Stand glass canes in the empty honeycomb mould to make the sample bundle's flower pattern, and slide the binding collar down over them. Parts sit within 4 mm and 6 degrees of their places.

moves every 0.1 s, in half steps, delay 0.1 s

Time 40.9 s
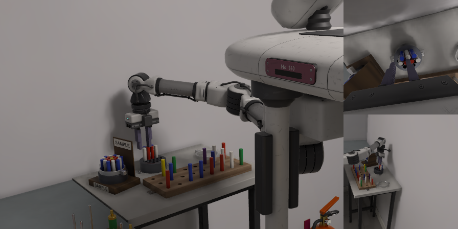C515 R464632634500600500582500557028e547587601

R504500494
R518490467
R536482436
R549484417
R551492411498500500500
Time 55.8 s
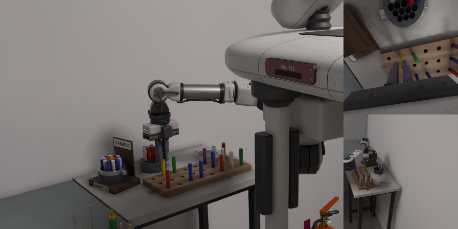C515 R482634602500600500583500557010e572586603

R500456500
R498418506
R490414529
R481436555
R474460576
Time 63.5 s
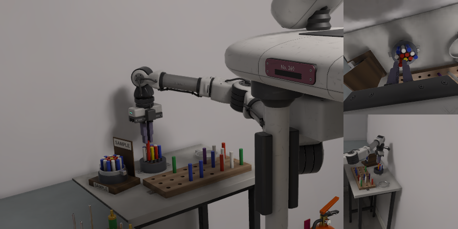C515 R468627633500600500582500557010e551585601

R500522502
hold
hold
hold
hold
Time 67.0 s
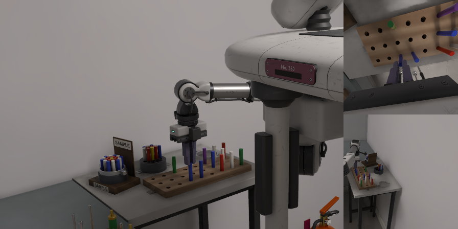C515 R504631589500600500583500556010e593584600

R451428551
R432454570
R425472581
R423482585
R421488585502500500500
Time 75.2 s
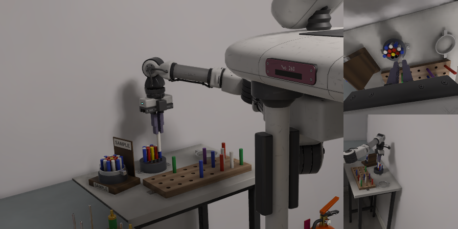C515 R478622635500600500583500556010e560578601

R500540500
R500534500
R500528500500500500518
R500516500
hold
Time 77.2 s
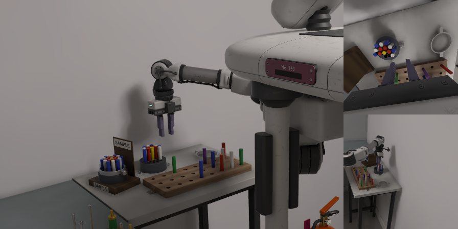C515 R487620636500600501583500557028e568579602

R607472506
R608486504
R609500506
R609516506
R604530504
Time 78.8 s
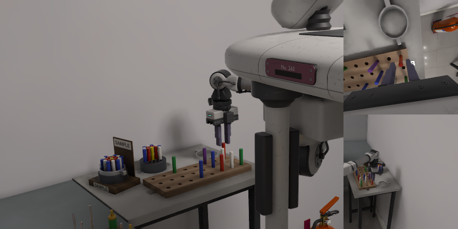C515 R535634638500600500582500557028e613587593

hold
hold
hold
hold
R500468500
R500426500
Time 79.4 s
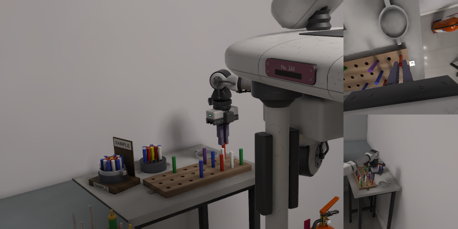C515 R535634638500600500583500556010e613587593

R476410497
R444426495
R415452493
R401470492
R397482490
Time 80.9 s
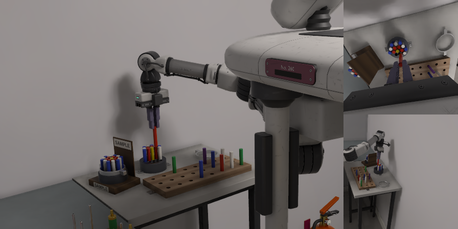C515 R474613633500600500582500557010e556576600

hold
R502540500
R502578500
R502578502
R500550502e506516506
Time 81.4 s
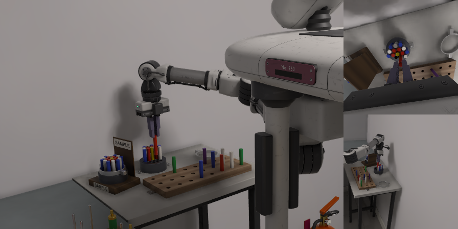C515 R474624633500600500583500556010e558580601

R500534500
R500532498500500500518
R500524500
hold
hold
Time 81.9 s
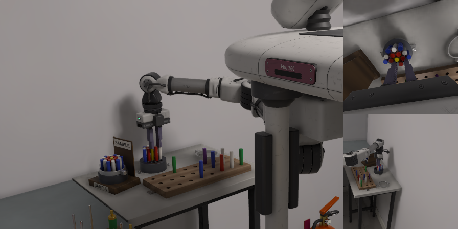C515 R474632633500600500582500557027e559584602

hold
hold
hold
hold
hold
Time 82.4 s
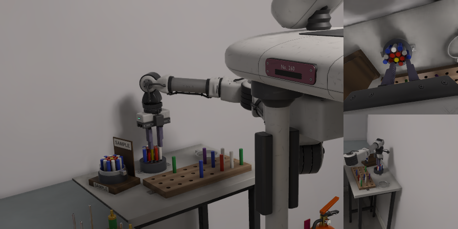C515 R474632633500600500583500556028e559584602

hold
R521462489
R547426477
R574420466
R588444459
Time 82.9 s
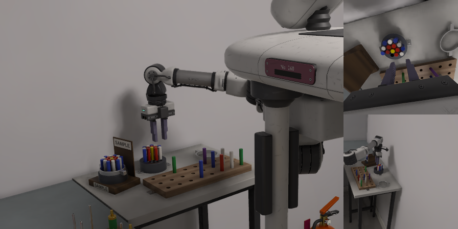C515 R481622630500600501583500556028e564580602

R598466454
R603478452
R605490450
R605502450
R603518450
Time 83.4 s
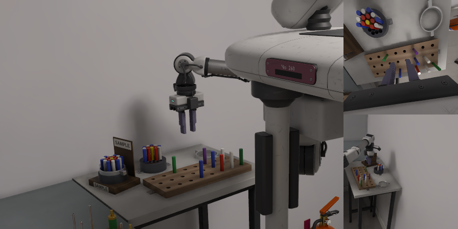C515 R507615618500600501583500556028e591574598

R599534452
R588558459498500500500
R572574466
R545572477
R519556489
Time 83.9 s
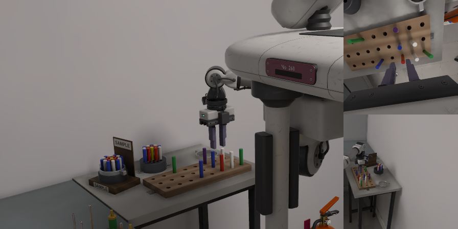C515 R528627608500600501583500556028e616581589

R506530498
R502512500
hold
hold
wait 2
R500498500500500500472
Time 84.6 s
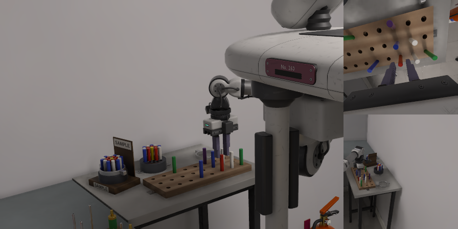C515 R531634607500600500583500556028e619585588

hold
R500500500
hold
hold
hold
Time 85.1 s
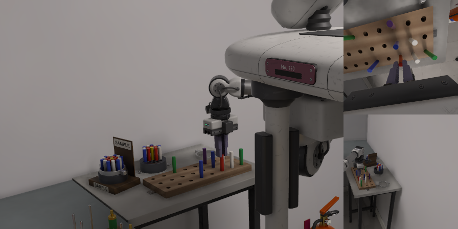C515 R531634607500600500583500556011e619585588

R498494500
R500456500
R494418502
R469414512
R435432526
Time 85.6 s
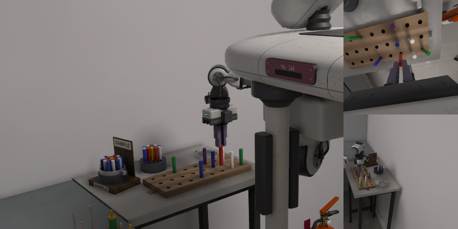C515 R530626607500600500583500556010e618581588

R412458537
R402474540e400474536
R398484542e396480532
R396490542
R396496544
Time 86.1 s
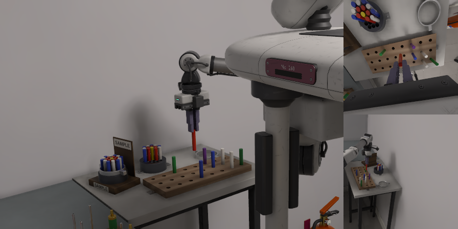C515 R506613617500600499582500557010e595573596

R396498544
R394498544502500500500
R396502542
R408506537
R428508532
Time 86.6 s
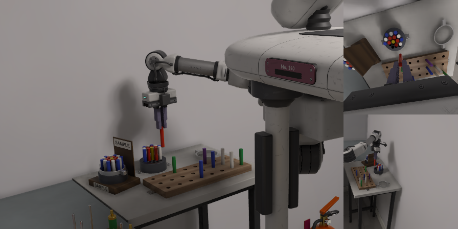C515 R479613627500600499582500557010e566573600

R459506520
R484504509
hold
hold
R502544500
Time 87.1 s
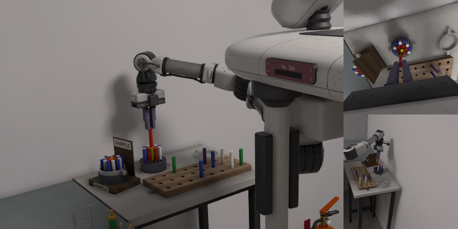C515 R471613631500600500582500557010e554575599

R502580502
R502578502
R500550500
R500534498
R500534500500500500518
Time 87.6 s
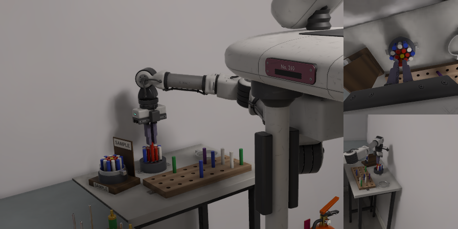C515 R471628631500600500583500556010e556581601

R500522502
hold
hold
R500502500
hold
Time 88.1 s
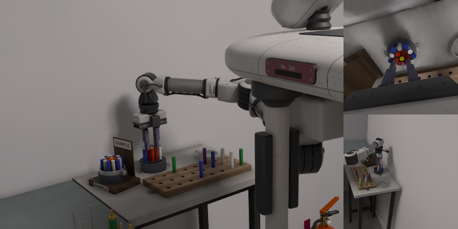C515 R471632631500600500583500556028e557583602

hold
hold
hold
hold
hold
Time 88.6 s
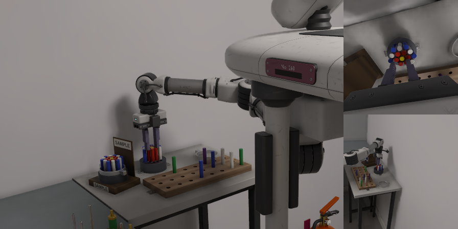C515 R471632631500600500583500556028e557583602

hold
hold
R512458497
R526418496
R550406493
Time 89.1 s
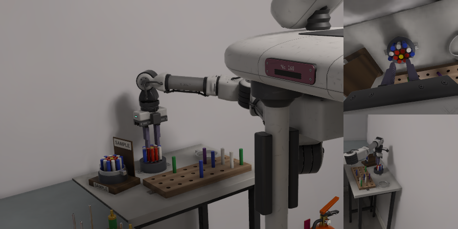C515 R473626631500600500583500557028e557582602

R571424488
R589446487
R599464486
R605482486
R609496484
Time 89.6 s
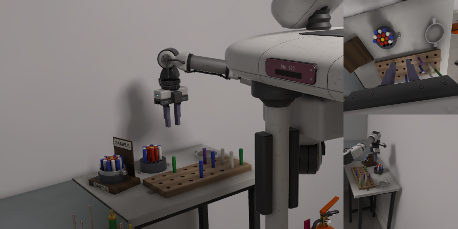C515 R494611628500600501582500557028e575573600

R607512484
R605526486
R601540486498500500500e599520472
R593552487e594526468
R580568489
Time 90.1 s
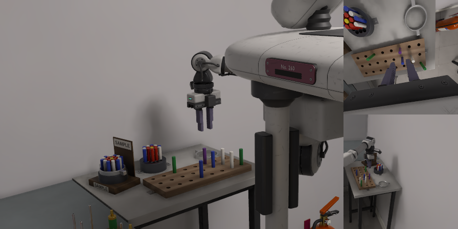C515 R521617624500600500582500557028e603575594

R564580492
R538572494
R516554497
R504530500
hold
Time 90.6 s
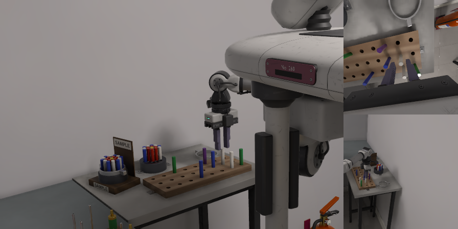C515 R533634623500600500583500557028e617584590

hold
hold
R500500500500500500472
hold
hold
hold
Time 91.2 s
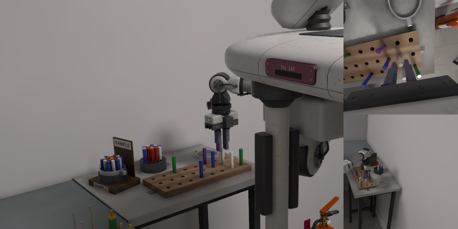C515 R533634623500600500583500556013e617585590

hold
hold
R500476500
R500434500
R486406501
R462404502
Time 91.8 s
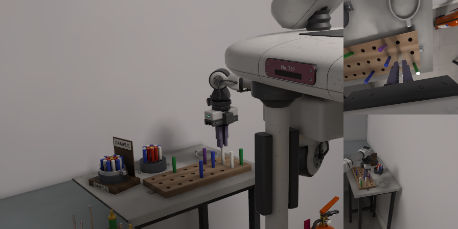C515 R533628623500600500583500557010e616582589

R432426506
R408452509
R394474510
R389486512
R389494512
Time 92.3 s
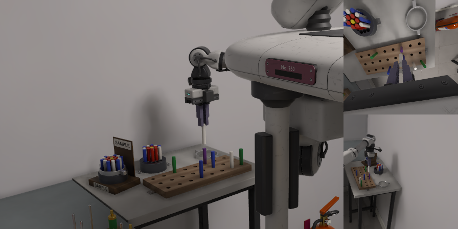C515 R517611624500600500582500557010e598573595

R387500513
R386504511
R388508510502500500500
R389514512
R389518512
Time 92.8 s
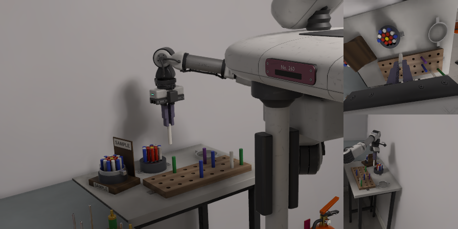C515 R485611627500600500582500557010e569573600

R414518509
R458510504
hold
R502500502
hold
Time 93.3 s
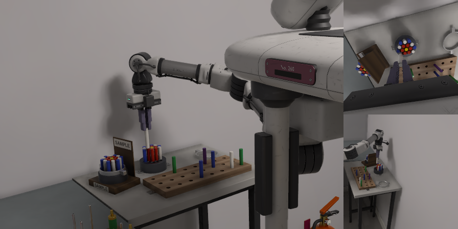C515 R468613628500600500582500557010e551575598

R500524502
R500562502
R502580502
R500562502
R500540500
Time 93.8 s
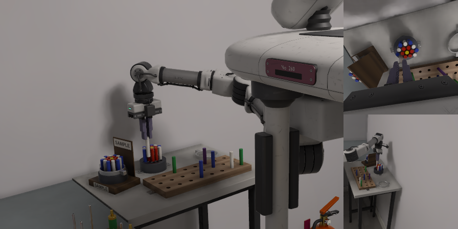C515 R468624629500600500582500557010e553580600

R500534498
R500530500500500500518
hold
hold
hold
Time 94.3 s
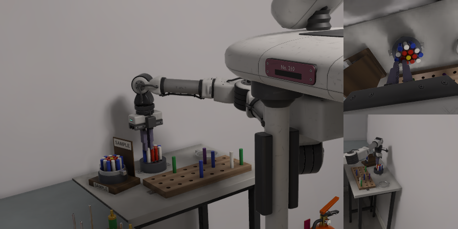C515 R468632629500600500583500557010e554583601

hold
hold
hold
hold
hold
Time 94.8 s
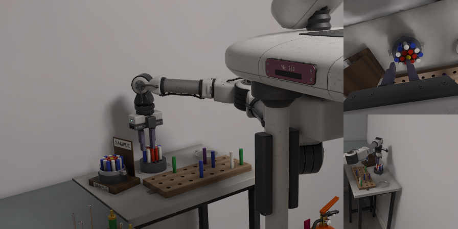C515 R468632629500600500583500557028e554583601

hold
hold
hold
R504494500
R518460497
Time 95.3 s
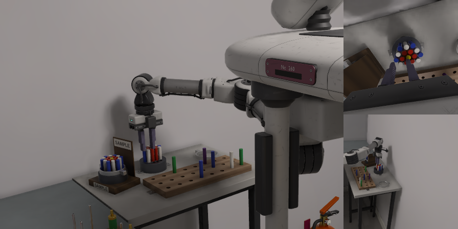C515 R468632629500600500582500557028e554583601

R536422492
R563416484e562446492
R585434479e586454493
R601458478e602472494
R607476478
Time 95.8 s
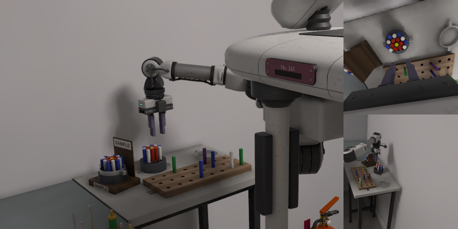C515 R480616626500600501582500557028e566574600

R611494476
R613508473
R609526476498500500500
R603542478
R587564481
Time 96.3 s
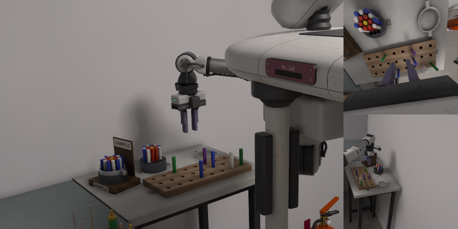C515 R508616620500600501583500556028e595574596

R571578484
R543574489
R520556495
R504530498
hold
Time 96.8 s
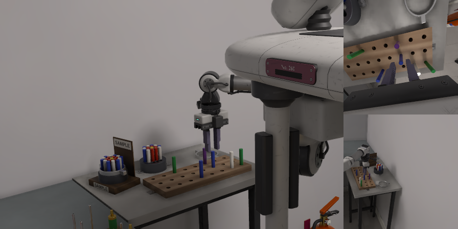C515 R524632617500600500582500557028e611583593

hold
hold
R500500500500500500472
hold
hold
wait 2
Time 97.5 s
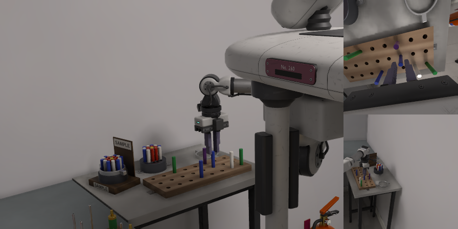C515 R524634617500600500583500556014e611583593

hold
R500476500
R500434500
R482414507
R451426517
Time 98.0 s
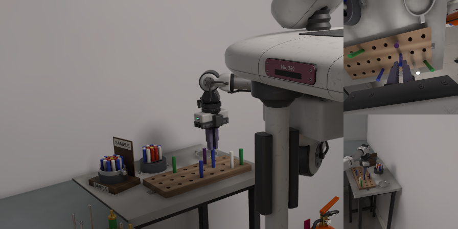C515 R524628617500600500583500556010e611580592

R423452524
R410472529
R404482530
R404486532
R402488532
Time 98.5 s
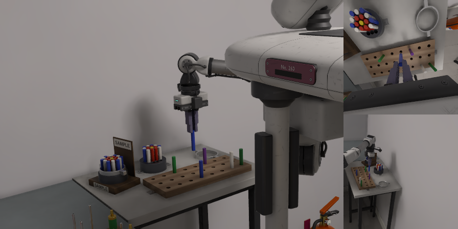C515 R505615622500600499582500557010e591574598

R402492534
R408496531502500500500
R421502527
R445504519
R475502509
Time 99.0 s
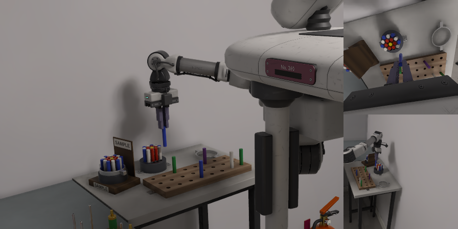C515 R481613630500600499582500557010e564574600

hold
hold
hold
hold
R500542500
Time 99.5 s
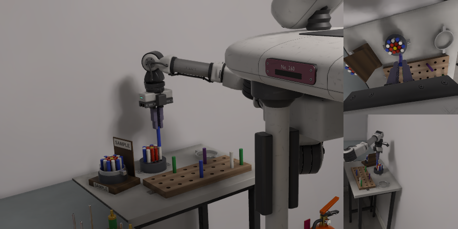C515 R478613631500600500583500556010e561574600

R500580500
R500578502
R500548500
R500534500
R500534500500500500518
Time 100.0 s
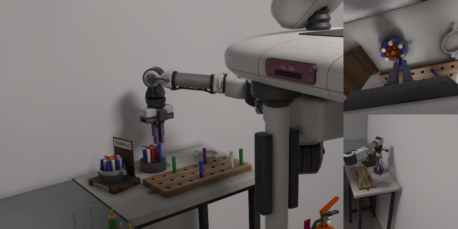C515 R478628631500600500583500556010e563581602

R500524502
hold
hold
hold
hold
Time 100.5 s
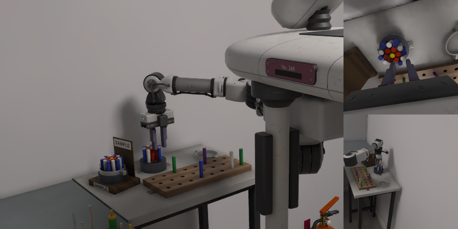C515 R478632631500600500583500556028e563583603

hold
hold
hold
hold
hold
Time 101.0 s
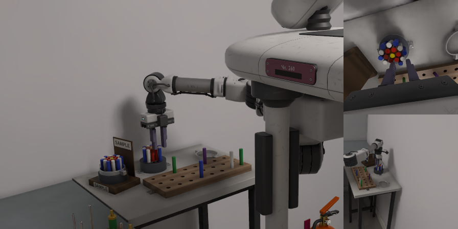C515 R478632631500600500583500556028e563583603

hold
R502494498
R512458495
R526420493
R549408485e545446485
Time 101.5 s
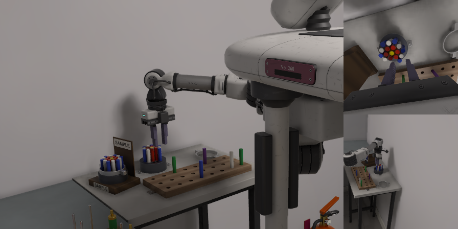C515 R479629631500600500583500556028e564582602

R573424478
R591446473
R600466470
R604484468
R606498468
